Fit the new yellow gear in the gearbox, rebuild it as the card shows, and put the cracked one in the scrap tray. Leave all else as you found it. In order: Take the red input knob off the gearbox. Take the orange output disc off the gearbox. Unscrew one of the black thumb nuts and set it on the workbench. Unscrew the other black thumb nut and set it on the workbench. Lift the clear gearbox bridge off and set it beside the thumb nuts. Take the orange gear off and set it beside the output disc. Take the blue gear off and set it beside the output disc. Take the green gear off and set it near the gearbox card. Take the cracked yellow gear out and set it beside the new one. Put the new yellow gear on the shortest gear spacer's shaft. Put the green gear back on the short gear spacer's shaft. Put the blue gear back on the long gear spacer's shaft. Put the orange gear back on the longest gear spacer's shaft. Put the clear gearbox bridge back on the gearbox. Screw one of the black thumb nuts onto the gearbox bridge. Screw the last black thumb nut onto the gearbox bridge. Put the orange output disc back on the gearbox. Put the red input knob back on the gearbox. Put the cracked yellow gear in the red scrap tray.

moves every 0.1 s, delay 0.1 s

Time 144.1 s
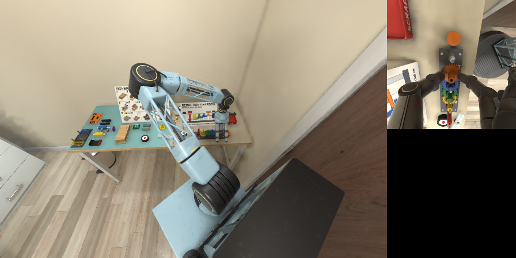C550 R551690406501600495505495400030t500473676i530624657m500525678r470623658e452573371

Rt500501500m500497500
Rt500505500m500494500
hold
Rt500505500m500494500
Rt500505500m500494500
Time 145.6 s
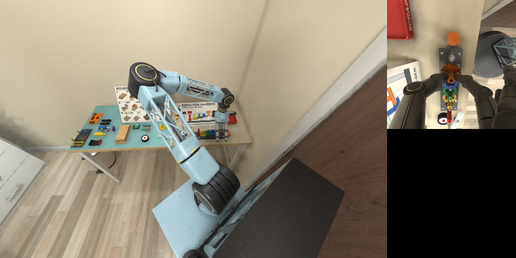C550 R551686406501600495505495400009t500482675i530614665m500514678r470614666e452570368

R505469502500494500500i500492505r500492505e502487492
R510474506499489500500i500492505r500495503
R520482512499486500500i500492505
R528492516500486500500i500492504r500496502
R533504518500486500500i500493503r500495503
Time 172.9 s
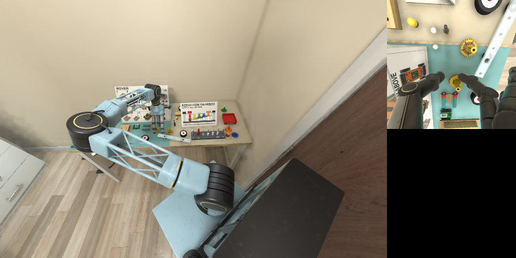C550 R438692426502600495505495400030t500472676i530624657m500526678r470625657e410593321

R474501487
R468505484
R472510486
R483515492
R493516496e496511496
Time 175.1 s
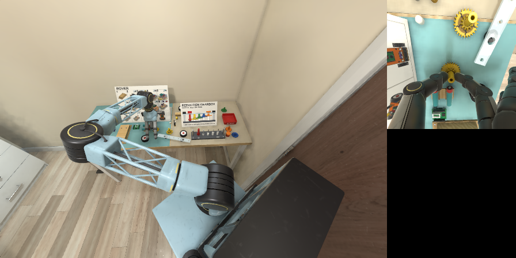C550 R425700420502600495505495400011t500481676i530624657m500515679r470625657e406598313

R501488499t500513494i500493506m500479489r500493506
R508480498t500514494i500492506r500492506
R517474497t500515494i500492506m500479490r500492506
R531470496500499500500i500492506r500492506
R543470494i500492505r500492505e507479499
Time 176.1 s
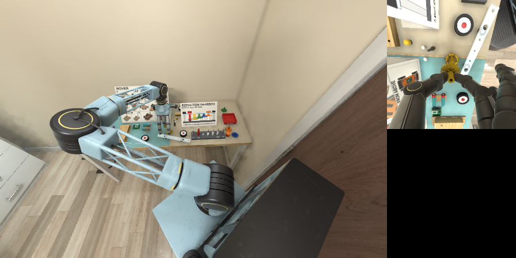C550 R457679415501600496507496400008t500482675i530602673m500513678r470602673e413580315

R555483491500499499500e512483513
R555483492i500496502r500498501e513483515
R554483492r500497501e514484517
R555485492499499499500e515486520
R555488492e516487523
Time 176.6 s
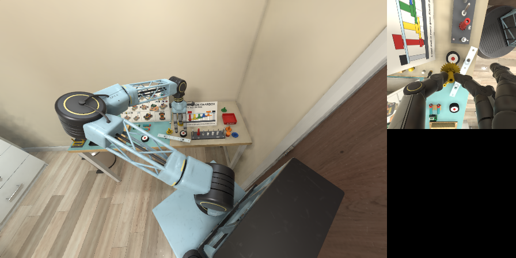C550 R486670410501600496508496400008t500482675i530595676m500513678r470596676e421570324

R555495492500499499500e517489525
R554502492e518492528
R552513492500499499500e518498532
R547522492e517504534
R536523495e513507529
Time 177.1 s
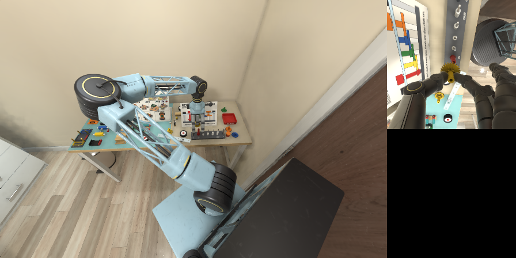C550 R514671406501600496511496401008t500482675i530594677m500513678r470595676e430566340

R523518497500499499500e509507521
R511509498
R503503499
hold
hold
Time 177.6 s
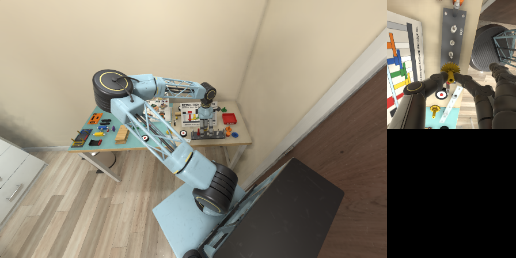C550 R523678404502600495511495401008t500482675i530594677m500513678r470595676e433568345

hold
R500500500500498500500
R499501500500497500500
R499504500
R500507500500499500500
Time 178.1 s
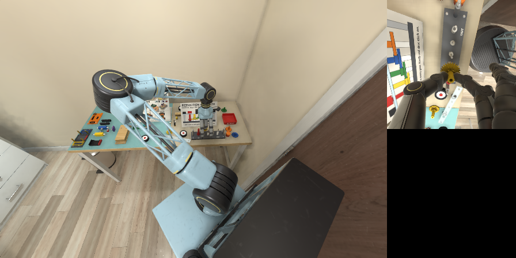C550 R523678404502600496514495401008t500482675i530594677m500513678r470595676e433568345

R500507500
R500505500
R500505500
R500505500
R500503500
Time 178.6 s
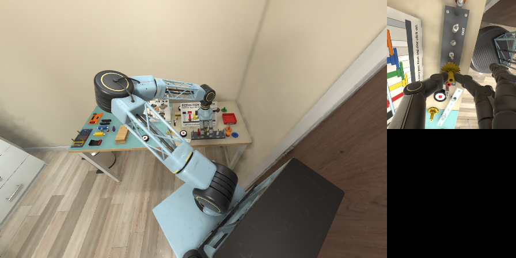C550 R523681404502600495515495401008t500482675i530594677m500513678r470595676e433569347

hold
R500500500
hold
R500501500
R500507500
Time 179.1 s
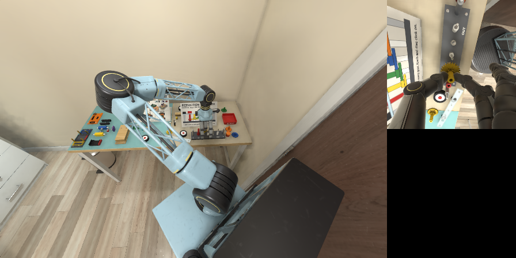C550 R523682404502600495515495401008t500482675i530594677m500513678r470595676e433569347

R500514500
R500517500
R500517500e499511507
R500513500e499509506
R500510500e500506504
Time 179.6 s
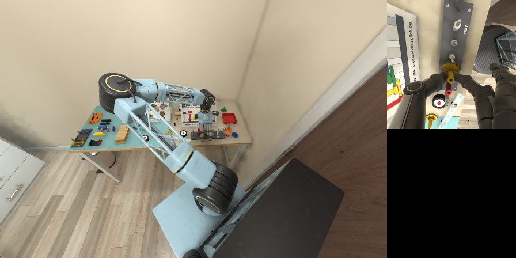C550 R523690404502600495515495401008t500482675i530594677m500513678r470595676e433574350

R500507500e500504503
R500507500e500504503
R500506500e500503503
R500505500e500503502
Re500502501
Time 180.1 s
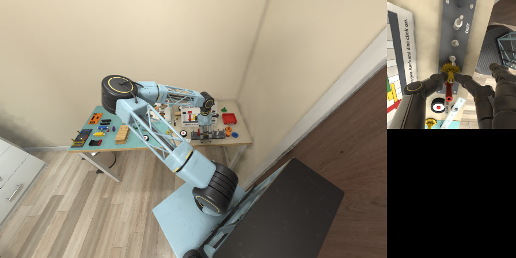C550 R523694404502600495515495401008t500482675i530594677m500513678r470595676e432576351

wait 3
Rt500507497m500489496
Rt500499500m500499500
Rm500501500
hold
Rt500499500
R500499500m500500499
R500495500t500495500i500502499m500505500r500502499
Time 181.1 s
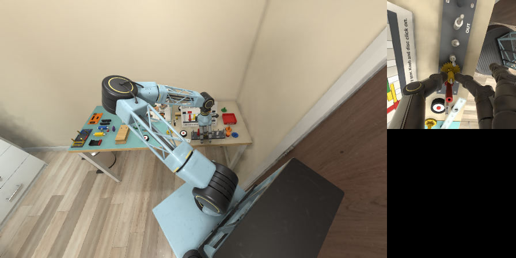C550 R523694404502600495515495401013t500479676i530594677m500515678r470595676e432576351

R500488500t500490500i500515492m500511500r500515492
R500481500t500492500i500520489m500511500r500520489
R502477500500501500500t500496500i500522486m500506500r500520488
R508476503500503500500i500516489r500515489
R517478507500504500500i500511492r500510492e511494508
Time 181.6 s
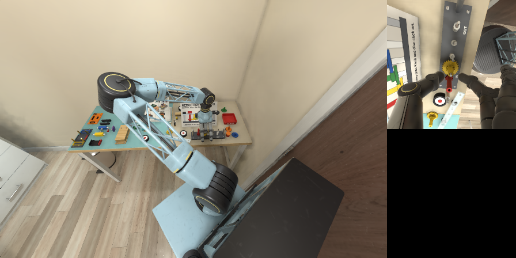C550 R524684405502600496513496401031t500472676i530618662m500526678r470619662e434570349

R529483515500504500500i500506495e519499522
R540487523500505500500r500505496e527501534
R545490528500505500500i500502498r500503497e533504540
R544493530500504500500e535506539
R541497533500504500500r500503497e535509538
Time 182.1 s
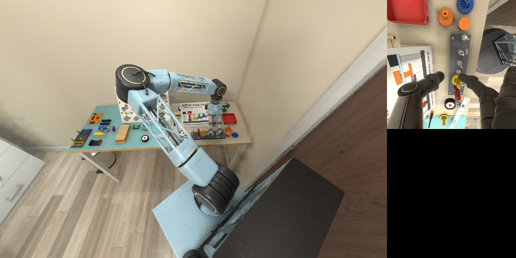C550 R543677417501600495505495400031t500472676i530623659m500526678r470622660e448571365

R539499535500505500500e534512536
R537502537501505500500e534515534
R534506539501505500500
R530509541501505500500
R527512544501505500500
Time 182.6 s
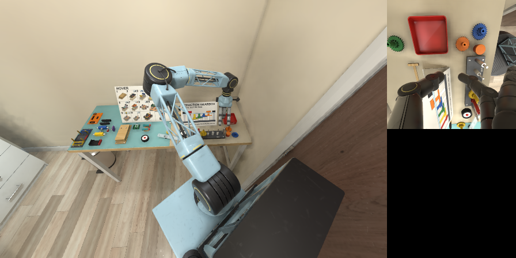C550 R562679437500600494495494400031t500472676i530623659m500526678r470622659e466579384

R524514546501504499500
R521516548502504499500
R517517550502505500500e530528523
R515517552502505500500
R511517552502504500500
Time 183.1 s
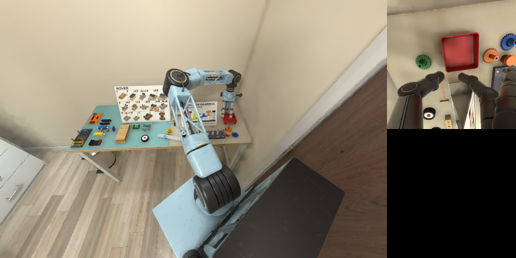C550 R573687463500600494487494401031t500472676i530623659m500526678r470622659e484593397

R508515549502504500500
R505512538502505500500
R502510525502505500500
R499505513
hold
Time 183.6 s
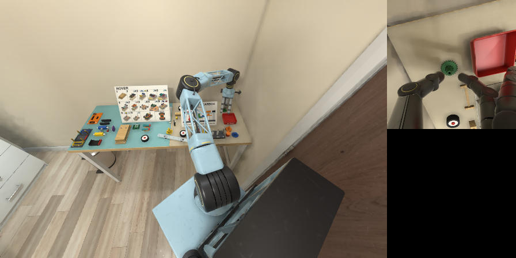C550 R576693481500600494479495402031t500472676i530623659m500526678r470622659e496603403

hold
hold
hold
hold
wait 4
R500504500
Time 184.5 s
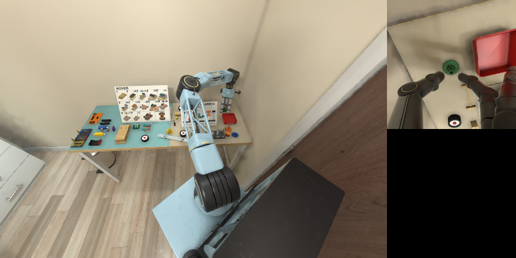C550 R576693481500600496479496402031t500472676i530623659m500526678r470622659e495602403

R500509500
R500513499
R500513499
R500510499
R500507500
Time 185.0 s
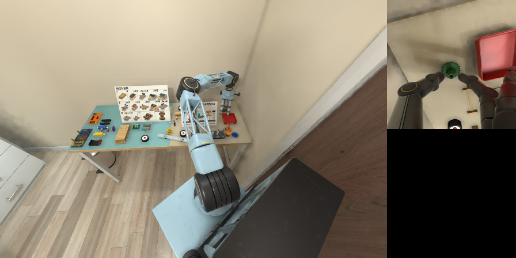C550 R576699481500600496479496402031t500472676i530623659m500526678r470622659e495605404

R500504500
hold
hold
hold
R500503499t500503500i500502498m500497500r500502498
R500505499t500505500m500495500
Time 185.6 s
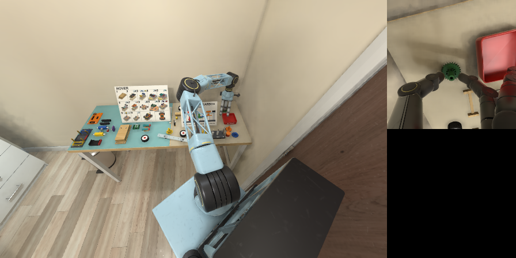C550 R576701480500600496479496402030t500472676i530623659m500525678r470622659e496606404

Rt500505500m500495500
Rt500505500m500495500r500503497
Rt500505500m500495500
Rt500505500m500495500
R500500500t500505500m500495500
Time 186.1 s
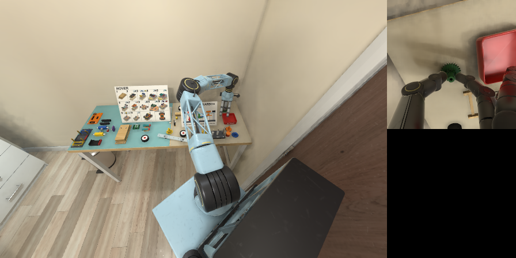C550 R576702480500600496479496402015t500479676i530622660m500517678r470621660e495606404

Rt500505500m500495500
Rt500501500m500499500
R500499500t500505498i500501499m500491496r500502498
R500494500t500510495i500497502m500483492r500499501
R500487498t500514494i500494505m500478490r500495504
R500477492i500493506r500493506
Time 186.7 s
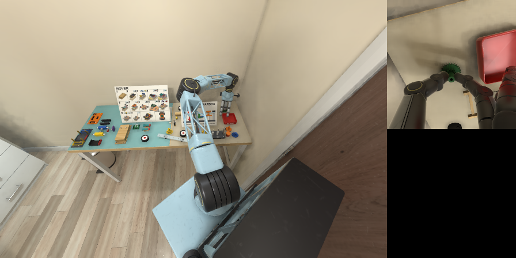C550 R576700480500600496479496402009t500483675i530618663m500515678r470619662e495605403

R499470483499498500500i500494504r500492506
R498467470499497500500i500495503r500493505
R496469458500497500500i500495503e473472485
R494473451500497500500i500493504r500499501
R491478450499497500500i500492504
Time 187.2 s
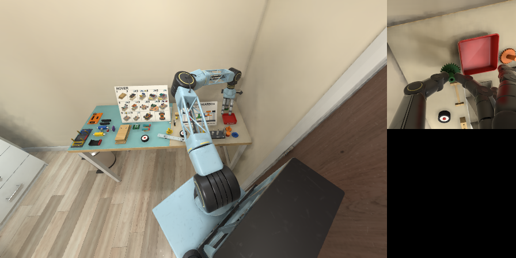C550 R575685466500600496483496402008t500483675i530608670m500514678r470607671e484591397

R488483451498497500500
R485486452498497500500i500494503
R481489454498497500500i500493503
R479492456499497500500e469484477
R476494458499497500500e468487476
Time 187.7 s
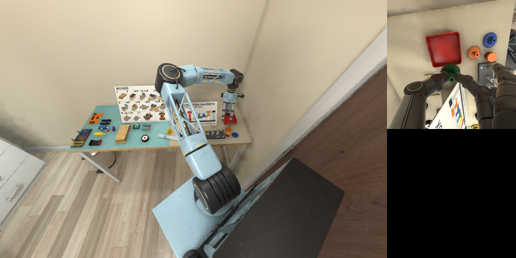C550 R567677440500600496489496401008t500483675i530597675m500514678r470608670e469578385

R472496459498497500500e468488475
R470498461498497500500e468488473
R467500463499497500500e468489471
R464502465499497500500
R461503467499497500500
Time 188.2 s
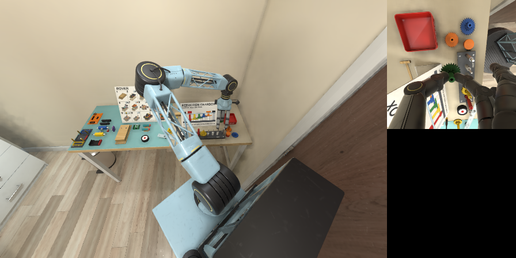C550 R552676419501600496494496400008t500483675i530595676m500514678r470608670e452571369

R460505470499497500500
R462507474499497500500e469499467
R470508481498497500500
R480508488498497500500
R491506494
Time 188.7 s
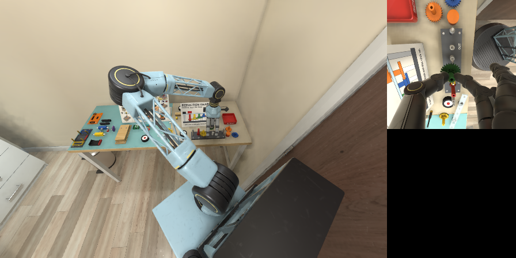C550 R534678406502600495500495400008t500483675i530595676m500514678r470608670e438570354

hold
R499500500
hold
hold
hold
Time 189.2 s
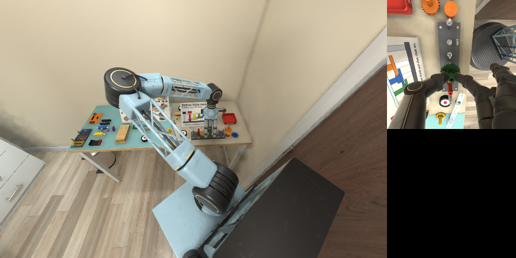C550 R532679405501600495501495400008t500483675i530595676m500514678r470608670e438570353

R501500501500503500500
R501500502500506500500
R501501501
R500503500
R500504500
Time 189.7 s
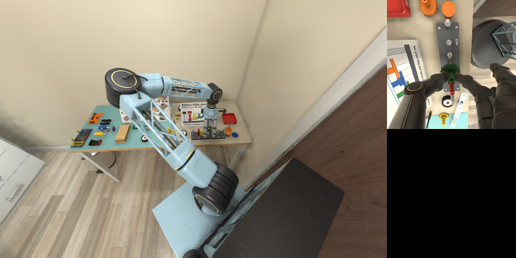C550 R532680405501600495495495400008t500483675i530595676m500514678r470608670e438571354

R500505500
R500505500
R500505500
hold
hold
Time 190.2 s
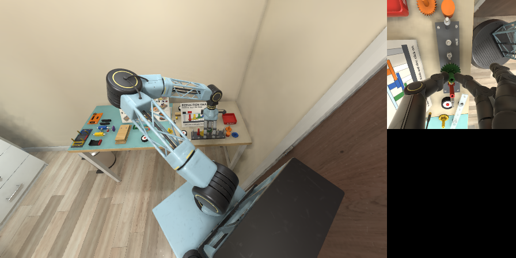C550 R532682405501600494496494400008t500483675i530595676m500514678r470608670e438572355

hold
R500507501
R500515500
R500518500e499511507
R500516501e498511506
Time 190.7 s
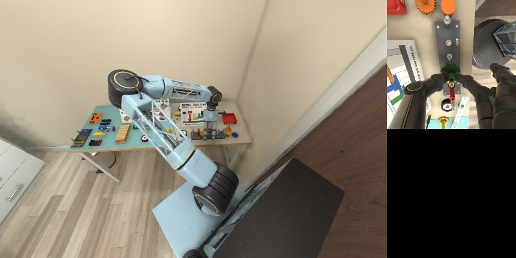C550 R532687405501600494495494400008t500483675i530595676m500514678r470608670e438574357

R500513500501500500500
R500510500
R500507500
R500505501
R500503501
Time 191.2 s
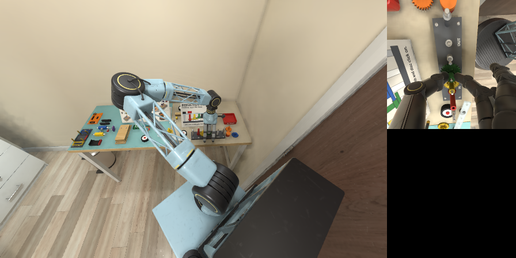C550 R532692405501600495495495400009t500483675i530595676m500515678r470608670e438577359

hold
hold
R500501500501501500500t500506498m500489496
Rt500499500m500499500
Rm500501500
hold
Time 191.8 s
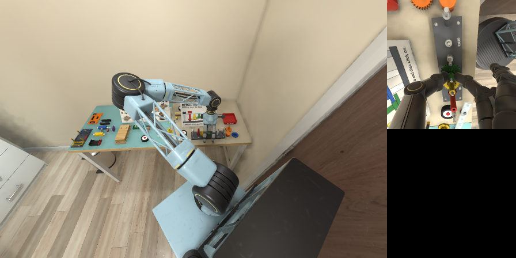C550 R532692405501600495495495400011t500482676i530595676m500515678r470608670e438577359

R500500500500500500500t500499500m500501500
R500499500
R500494500t500495500i500502499m500505500r500501499
R500488500t500491500i500514492m500509500r500508494
R500483500t500493500i500520489r500512491
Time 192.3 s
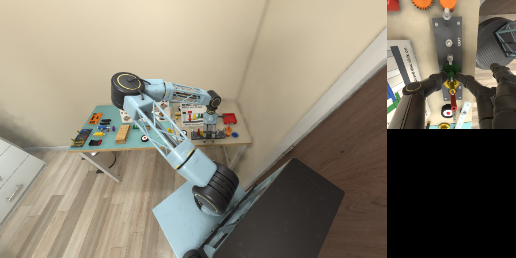C550 R532690405501600495495495400021t500477676i530599674m500521678r470610669e438575358

R501480500500501500500i500518489r500511491
R507478500500505500500t500498500i500513491r500509493e502493498
R515477500500510500500i500511492r500506495
R527479501500513500500i500508494
R537481501499513500500i500505496r500502498
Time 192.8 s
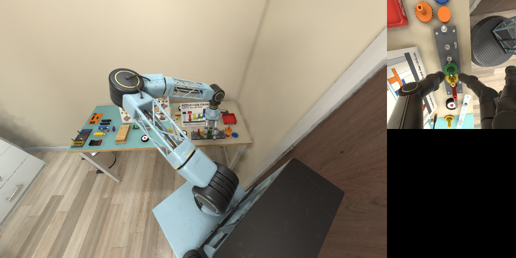C550 R539679405501600495482496402030t500472676i530623658m500526678r470624658e441571359

R544486501499513500500
R546491501500513500500e530503530
R547499501500513500500r500503497e533507533
R548507501500512500500e536510534
R549519501500513500500e539515536
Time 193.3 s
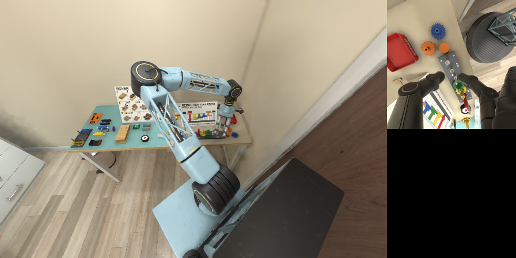C550 R563676406499600495459495409030t500472676i530624658m500526678r470622659e458573375

R548527501501513500500e539520536
R545533501501513499500
R541534501500513499500
R531531500500513499500
R520524500501512499500
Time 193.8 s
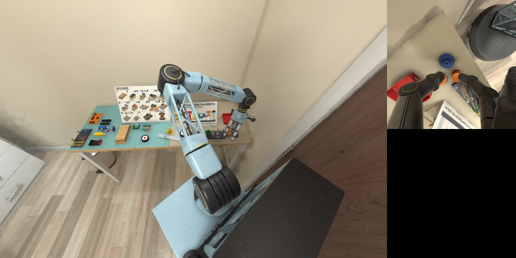C550 R585692406497600495438494422030t500472676i530624658m500526678r470622659e479585392

R508513500501507499500
R502504500
hold
hold
R500500500
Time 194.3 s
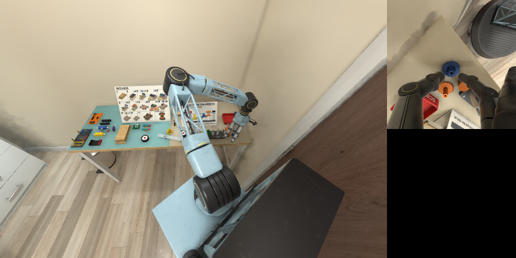C550 R588696407498600496433496426030t500472676i530624658m500526678r470622659e481587394

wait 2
R499509500
R499516500
R499515500e500512504
R499509499
hold
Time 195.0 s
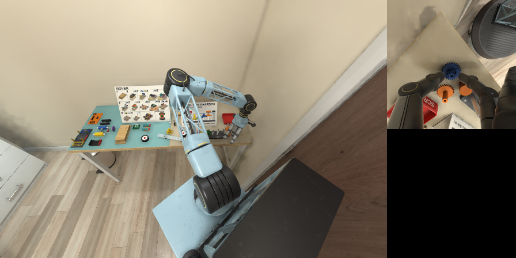C550 R587701407498600496433495425030t500472676i530624658m500526678r470622659e481591396

hold
hold
R501500498t500503500m500496500r500502498
R502500497500501500500t500505500m500494500
hold
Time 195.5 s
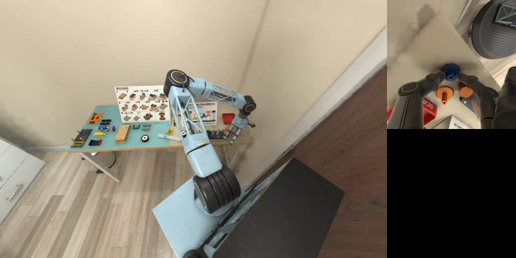C550 R587702406498600496433496426027t500473676i530624658m500524678r470622660e481591396

R500500499500500500500t500505500m500494500r500503497
Rt500505500m500494500
Rt500505500m500494500
Rt500505500m500494500
Rt500501500m500498499
